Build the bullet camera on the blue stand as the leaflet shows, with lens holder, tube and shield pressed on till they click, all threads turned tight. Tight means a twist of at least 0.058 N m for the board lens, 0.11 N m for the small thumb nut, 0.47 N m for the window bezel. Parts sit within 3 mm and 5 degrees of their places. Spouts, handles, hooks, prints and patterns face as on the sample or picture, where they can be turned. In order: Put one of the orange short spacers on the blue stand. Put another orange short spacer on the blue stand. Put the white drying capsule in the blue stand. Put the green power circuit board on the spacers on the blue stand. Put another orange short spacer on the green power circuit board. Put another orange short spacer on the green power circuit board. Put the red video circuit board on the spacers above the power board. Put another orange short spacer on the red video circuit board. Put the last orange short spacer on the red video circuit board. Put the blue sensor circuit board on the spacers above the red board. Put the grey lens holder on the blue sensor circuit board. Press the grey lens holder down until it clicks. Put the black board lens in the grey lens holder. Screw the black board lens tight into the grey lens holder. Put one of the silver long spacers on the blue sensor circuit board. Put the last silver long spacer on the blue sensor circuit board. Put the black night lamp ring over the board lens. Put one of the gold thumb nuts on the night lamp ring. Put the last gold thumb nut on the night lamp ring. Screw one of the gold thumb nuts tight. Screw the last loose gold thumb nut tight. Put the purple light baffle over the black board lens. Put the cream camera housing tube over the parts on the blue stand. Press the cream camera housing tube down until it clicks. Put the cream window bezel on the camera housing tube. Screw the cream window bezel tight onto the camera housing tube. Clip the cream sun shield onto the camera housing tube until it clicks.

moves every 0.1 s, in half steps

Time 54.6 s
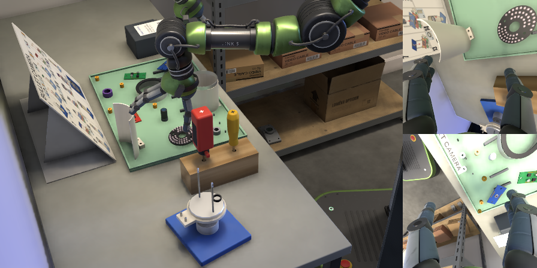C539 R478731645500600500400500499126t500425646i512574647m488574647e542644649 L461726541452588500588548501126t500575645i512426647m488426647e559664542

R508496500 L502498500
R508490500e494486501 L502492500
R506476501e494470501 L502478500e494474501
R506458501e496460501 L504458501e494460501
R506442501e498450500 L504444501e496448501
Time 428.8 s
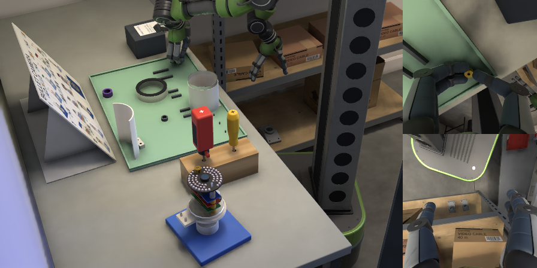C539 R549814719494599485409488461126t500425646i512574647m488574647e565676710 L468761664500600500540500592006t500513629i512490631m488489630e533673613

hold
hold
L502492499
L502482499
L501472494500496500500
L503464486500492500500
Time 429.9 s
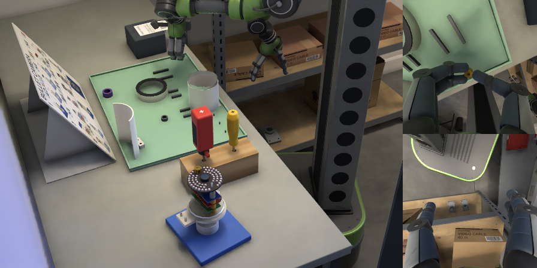C539 R549814719494599485409488461126t500425646i512574647m488574647e565676710 L469747647500600500521500598006t500513629i512490631m488489630e545676606

L508436368500462500500
L508434368500462500500
L508434368498462500500
L508432368498460500500
L508432368498460500500
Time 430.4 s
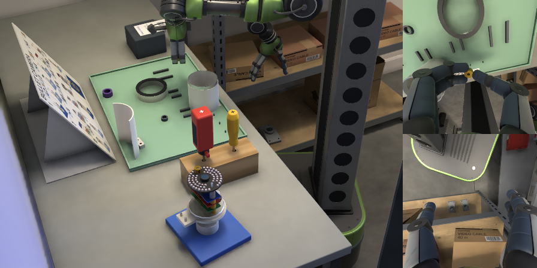C539 R549814719494599485409488461126t500425646i512574647m488574647e565676710 L470733621500600501494499600006t500513629i512490631m488489630e556677602

L510432369498460500500
L510432371498460500500
L510430371498458500500
L510430371498458500500
L510430369498458500500
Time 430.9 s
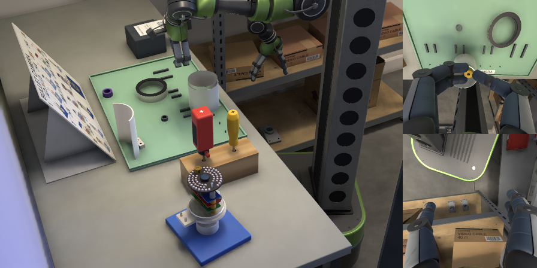C539 R549814719494599485409488461126t500425646i512574647m488574647e565676710 L472719595500600501466499594006t500513629i512490631m488489630e559677603

L510430369498456500500
L512432369498456500500
L514432370498456500500
L514436368498454500500
L517438366499454498500
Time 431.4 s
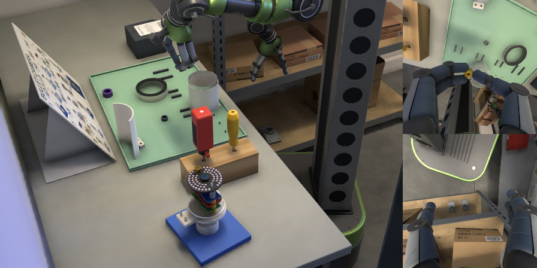C539 R549814719494599485409488461126t500425646i512574647m488574647e565676710 L474706569500600501439499579006t500513629i512490631m488489630e554677601

L517442364499454498500
L520446363498454500500
L522452363498454500500
L524456362498452500500
L526462360498452500500
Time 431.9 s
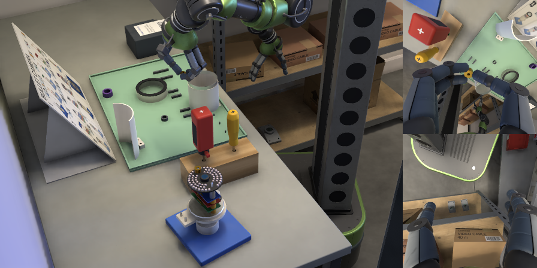C539 R549814719494599485409488461126t500425646i512574647m488574647e565676710 L477696541500600501417500555006t500513629i512490631m488489630e546675591

L529470359498452500500
L529478359500454500500
L531484357500454500500
L531494357498454500500
L533502358498454500500
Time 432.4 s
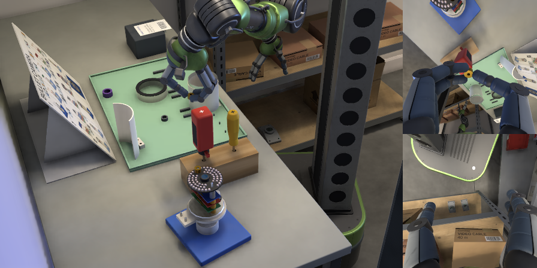C539 R549814719494599485409488461126t500425646i512574647m488574647e565676710 L483693511500600501403500525006t500513629i512490631m488489630e540672576

L533514360498456500500
L534524362498456500500
L533540366498458500500
L533554374498460500500
L530572388496464499500
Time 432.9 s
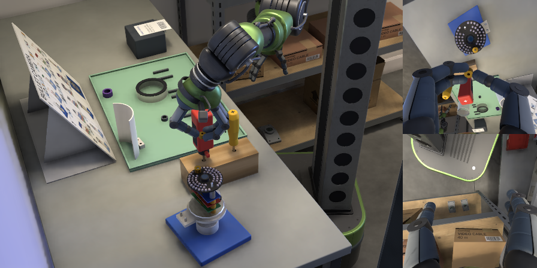C539 R549814719494599485409488461126t500425646i512574647m488574647e565676710 L489700484500600502400501495006t500513629i512490631m488489630e539666562

L526582407496468501500
L519580437496476501500
L510568465498484501500
L506546485
hold
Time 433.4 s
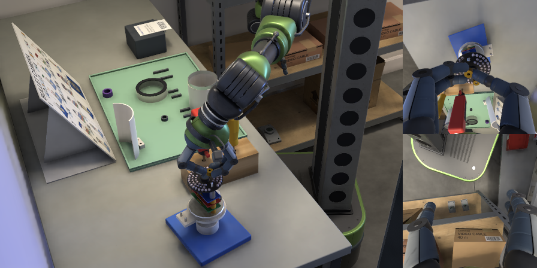C539 R549814719494599485409488461126t500425646i512574647m488574647e565676710 L492714473500600501402500482006t500513629i512490631m488489630e539663557

hold
L501500502498500500500
hold
hold
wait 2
L501498504
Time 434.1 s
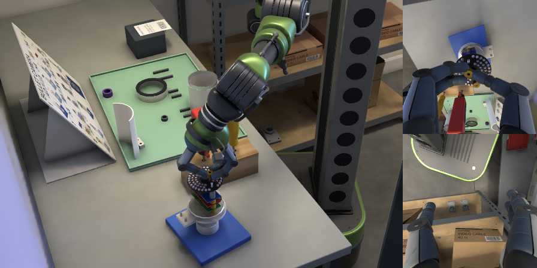C539 R549814719494599485409488461126t500425646i512574647m488574647e565676710 L492715473500600500402500481006t500513629i512490631m488489630e539663557

L501496506
hold
hold
hold
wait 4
L506502491500500498500
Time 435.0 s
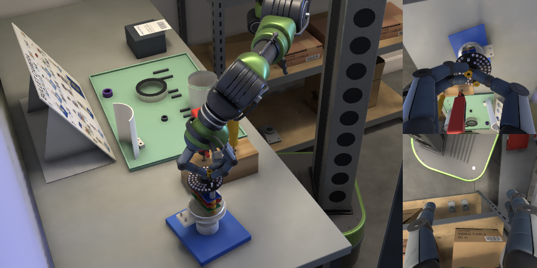C539 R549814719494599485409488461126t500425646i512574647m488574647e565676710 L492715473500600500402500482006t500513629i512490631m488489630e539663557

L508506481501500494500
L509510479
L508512483503500495500
L506510491
L505510497
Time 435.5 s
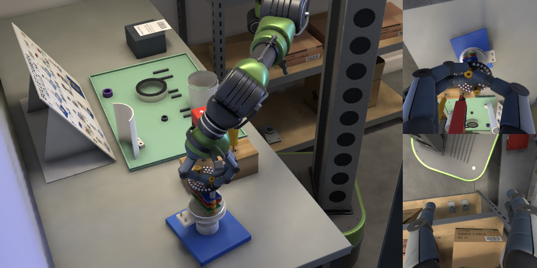C539 R549814719494599485409488461126t500425646i512574647m488574647e565676710 L493717470504600502402504482006t500513629i512490631m488489630e538661553

L502510500
L501510502t500499500
hold
Lt500501500i500499500m500499500
Lt500502500i500497500m500497500
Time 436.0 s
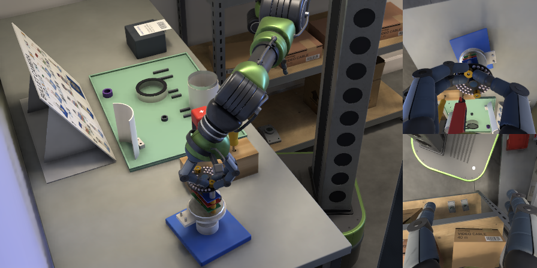C539 R549814719494599485409488461126t500425646i512574647m488574647e565676710 L493719469504600502402504482007t500513629i512489631m488489630e538661553

Lt500504500i500496500m500496500
Lt500504500i500495500m500495500
Li500495500
hold
Li500498500
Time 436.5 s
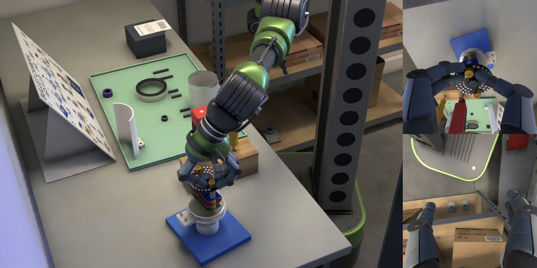C539 R549814719494599485409488461126t500425646i512574647m488574647e565676710 L493719470504600502402504482017t500518629i512483631m488484630e538661553

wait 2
L501482502
L501466502
L501456502
L501456502
L501468502
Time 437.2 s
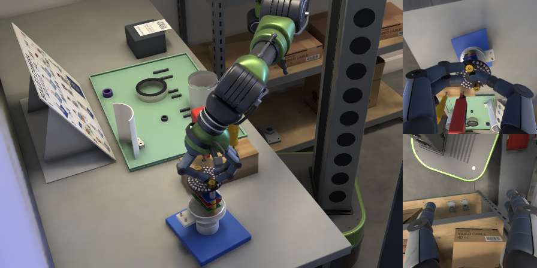C539 R549814719494599485409488461126t500425646i512574647m488574647e565676710 L493714470504600502402504482017t500518629i512483631m488484630e538661553

hold
hold
hold
hold
Lt500503503i500498503m500497503
Lt500515512i500486511m500486511
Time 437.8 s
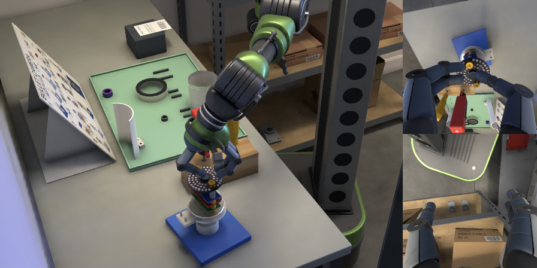C539 R549814719494599485409488461126t500425646i512574647m488574647e565676710 L493711470504600502402504482020t500519631i512482632m488482632e538660553

Lt500536518i500466517m500465517
Lt500548514i500456514m500456514
Lt500541505i500461506m500461506
Lm500477500
Lt500511498i500486498m500486498
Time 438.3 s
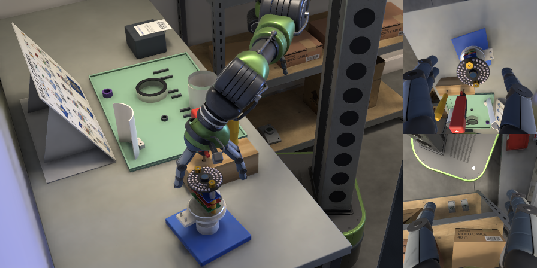C539 R549814719494599485409488461126t500425646i512574647m488574647e565676710 L493711470504600502402504482123t500572646i512432648m488432648e538660553

hold
Lt500502499
Lt500495499i500504499m500504499
Lt500495500m500504500
Lt500495500m500504500
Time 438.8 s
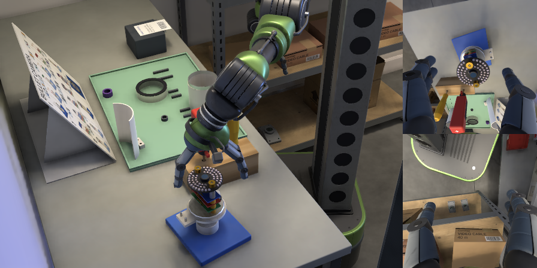C539 R549814719494599485409488461126t500425646i512574647m488574647e565676710 L493711470504600502402504482122t500570646i512431647m488431647e538660553

Lt500495500i500504500m500504500
Li500505500m500504500
Lt500496500i500505500m500504500
Lt500496500i500505500m500504500
Lt500496500i500504500m500504500
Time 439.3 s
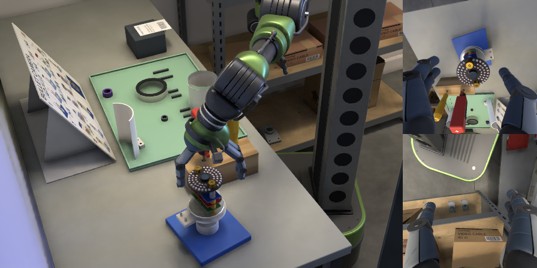C539 R549814719494599485409488461126t500425646i512574647m488574647e565676710 L493711470504600502402504482109t500564646i512438647m488437647e538660553

Lt500496500i500505500m500504500
Lt500496500i500505500m500504500
Lt500496500i500505500m500504500
Lt500496500i500505500m500504500
Lt500496500i500505500m500504500
Lt500496500i500505500m500504500
Lt500496500i500505500m500504500
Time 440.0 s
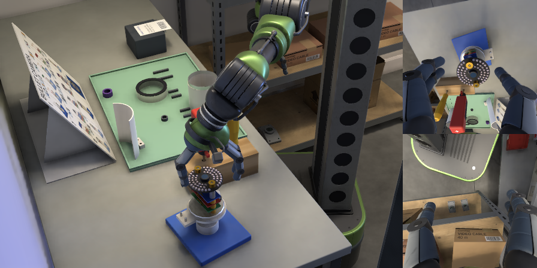C539 R549814719494599485409488461126t500425646i512574647m488574647e565676710 L493711470504600502402504482092t500556646i512448647m488445647e538660553

Lt500496500i500505500m500504500
Lt500496500i500505500m500504500
Lt500496500i500505500m500504500
Lt500496500i500505500m500504500
Lt500496500i500505500m500504500
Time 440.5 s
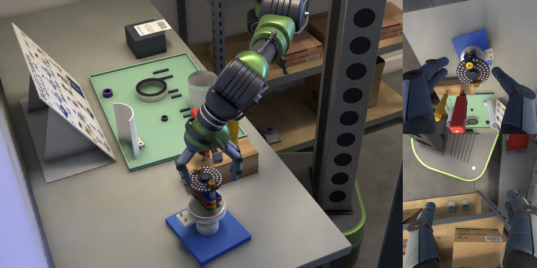C539 R549814719494599485409488461126t500425646i512574647m488574647e565676710 L493711470504600502402504482080t500550646i512455647m488451647e538660553

Lt500496500i500505500m500504500
Lt500496500i500505500m500504500
Lt500496500i500505500m500504500
Lt500496500i500505500m500505500
Lt500495500i500505500m500505500
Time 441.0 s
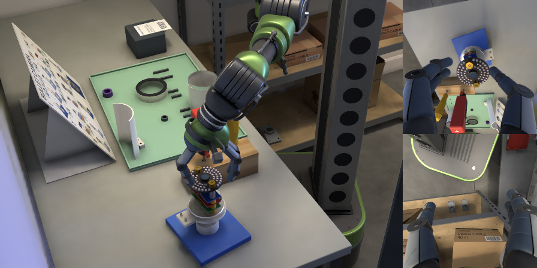C539 R549814719494599485409488461126t500425646i512574647m488574647e565676710 L493711470504600502402504482068t500544646i512462647m488457647e538660553

Lt500495500i500505500m500505500
Lt500495500i500505500m500505500
Lt500495500i500505500m500505500
Lt500495500i500505500m500505500
Lt500495500i500505500m500505500
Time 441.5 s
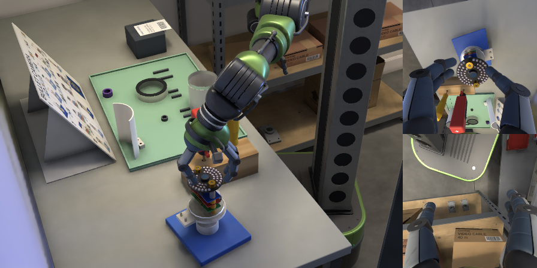C539 R549814719494599485409488461126t500425646i512574647m488574647e565676710 L493711470504600502402504482054t500537646i512469647m488464647e538660553

Lt500495500i500505500m500505500
Lt500495500i500505500m500505500
Lt500495500i500505500m500505500
Lt500494500i500505500m500505500
Lt500494500i500505500m500506500
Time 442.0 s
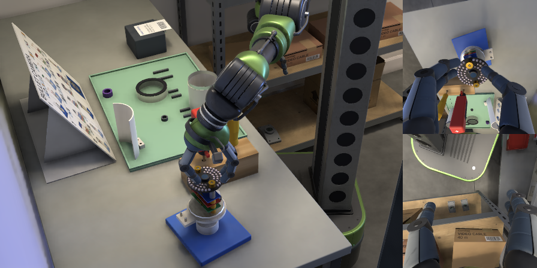C539 R549814719494599485409488461126t500425646i512574647m488574647e565676710 L493711470504600502402504482039t500529646i512476647m488470647e538660553

Lt500494500i500505500m500506500
Lt500494500i500505500m500506500
Lt500494500i500505500m500506500
Lt500494500i500505500m500506500
Lt500494500i500505500m500506500
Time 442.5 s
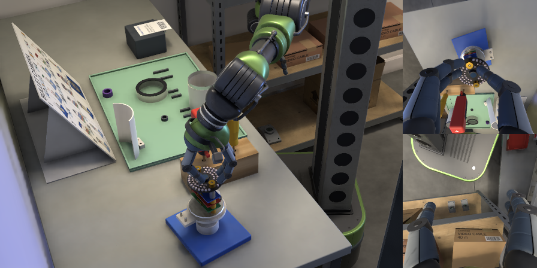C539 R549814719494599485409488461126t500425646i512574647m488574647e565676710 L493711470504600502402504482022t500520646i512483647m488479647e538660553

Lt500494500i500505500m500506500
Lt500494500i500505500m500506500
Lt500494500i500505500m500506500
Lm500506500
Lt500497499i500502499m500503499
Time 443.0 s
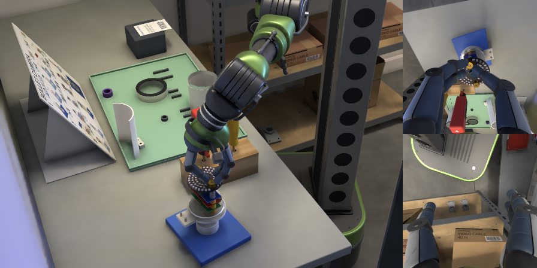C539 R549814719494599485409488461126t500425646i512574647m488574647e565676710 L493711470504600502402504482007t500512646i512489647m488487647e538660553

Lt500491496i500507497m500507497
Lt500499500i500501500m500502500
hold
hold
hold
hold
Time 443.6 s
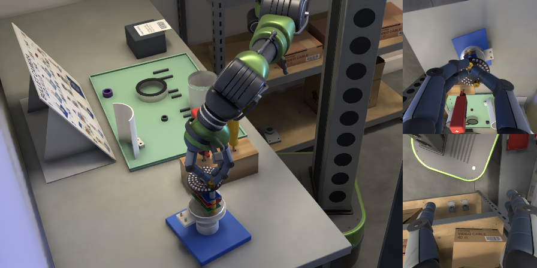C539 R549814719494599485409488461126t500425646i512574647m488574647e565676710 L493711470504600502402504482003t500511646i512491646m488490647e538660553

L504490501495486497500
L504482499490472491500
L505482497487462485500
L505490497486458482500
L504504499490460483500
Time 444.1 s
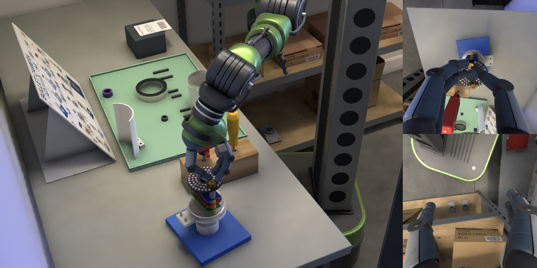C539 R549814719494599485409488461126t500425646i512574647m488574647e565676710 L494710469512599497408510462003t500511646i512491646m488490647e537662556

L502512500491464486500
L502512500494474490500
L501508502
hold
hold
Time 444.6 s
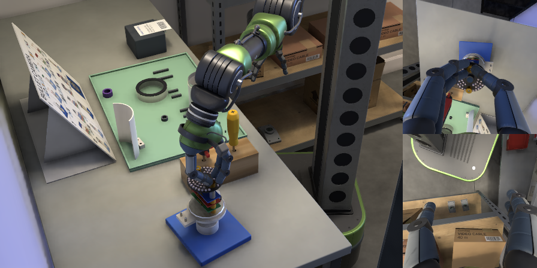C539 R549814719494599485409488461126t500425646i512574647m488574647e565676710 L494712468518598496415513449003t500511646i512491646m488490647e536663558

hold
hold
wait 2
L500508502
L500516502500508500500
L497518503500550500500
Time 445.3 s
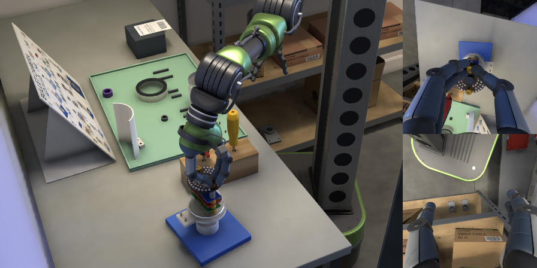C539 R549814719494599485409488461126t500425646i512574647m488574647e565676710 L494713469518598495414513451003t500511646i512491646m488490647e536663558

L497512503500598500500
L497506505500634500500
L497506505502652500500t500501500
L499504506501660502500
L499500506501646502500
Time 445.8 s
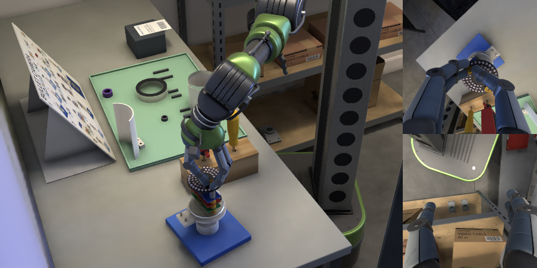C539 R549814719494599485409488461126t500425646i512574647m488574647e565676710 L493714469508598483409514540004t500511645i512491646m488489647e536660553

L499494504501562502500
L500488502501466502500
L502488499502392500500m500501499
L504492499500356502500
L506498501500344502500m500501500
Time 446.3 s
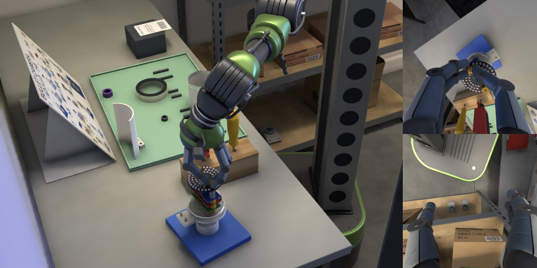C539 R549814719494599485409488461126t500425646i512574647m488574647e565676710 L493713468512598486402514516004t500512645i512491646m488490646e536660553

L505508503497358503500
L501508502497440503500
L497508503500536502500
L497506503500610500500
L497504505500646500500t500499500
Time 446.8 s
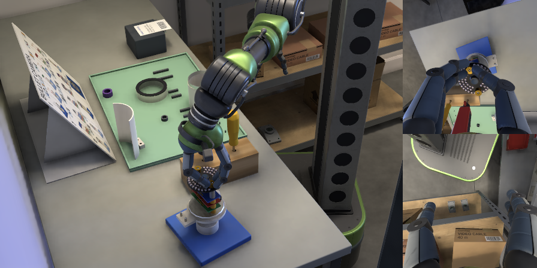C539 R549814719494599485409488461126t500425646i512574647m488574647e565676710 L493714469514598488401514497005t500512645i512491646m488489647e536662556

L499502506500658502500
L499498506501646502500
L499494504501564502500m500501499
L500488502501468502500
L502488500501394502500
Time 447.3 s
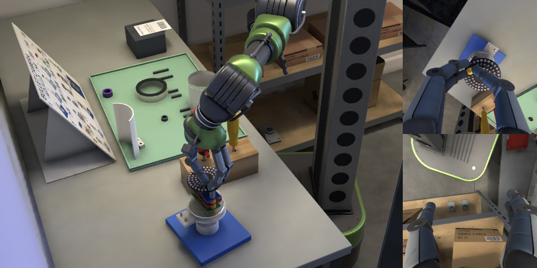C539 R549814719494599485409488461126t500425646i512574647m488574647e565676710 L493713468507598482411514544004t500512646i512491646m488490646e536658550

L504490501501358502500t500498500
L505498503500346502500
L505508503500358502500t500500499
L501510502499440504500t500501500m500500501
L498510501500536502500
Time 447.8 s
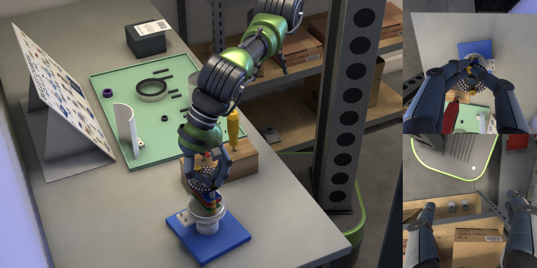C539 R549814719494599485409488461126t500425646i512574647m488574647e565676710 L493714469517598493407513466003t500510645i512491646m488489647e536662557

L497506503500610502500
L499504506500646500500m500501500
L499502506500658502500
L499500506501646502500
L499494506501564502500
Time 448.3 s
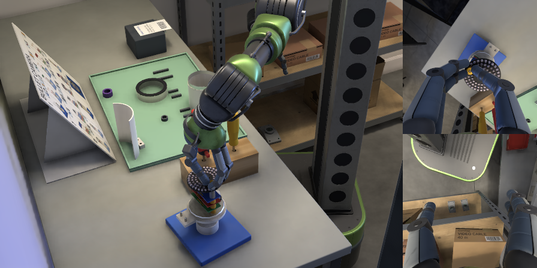C539 R549814719494599485409488461126t500425646i512574647m488574647e565676710 L492714469505598481417514554004t500511645i512491646m488489647e536659551

L500488502501468502500
L502490500501394502500t500501500
L504492501501358502500m500502499
L505498503500346502500t500499500m500501500
L505506503500358502500t500499500
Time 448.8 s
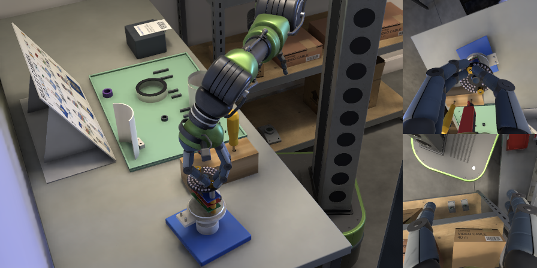C539 R549814719494599485409488461126t500425646i512574647m488574647e565676710 L494713468516598490402514484004t500512646i512491646m488491647e536661555

L501508502497440503500
L497508503500536502500
L497506503500610502500
L497504505500646500500m500500499
L499504506500658502500
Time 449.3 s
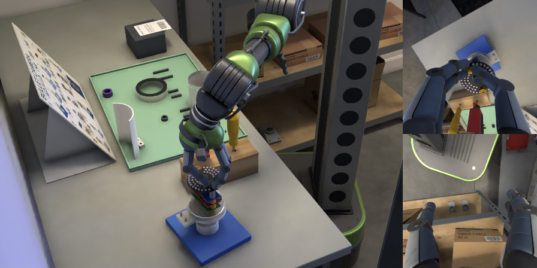C539 R549814719494599485409488461126t500425646i512574647m488574647e565676710 L493714469512598485403515518004t500511645i512491646m488490646e536661554

L498500508501646502500
L499494506503564503500
L501488502503468503500m500501500
L504488501501394502500
L504490501500358502500
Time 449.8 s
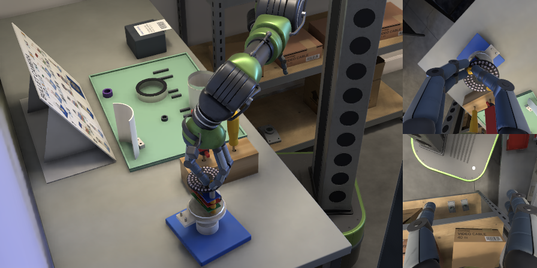C539 R549814719494599485409489461126t500425646i512574647m488574647e565676710 L493713468510598485405514526004t500511646i512491646m488490646e536659552

L505494503500346502500
L505498503500350502500
L503500503497390503500
L501500502497438503500
hold
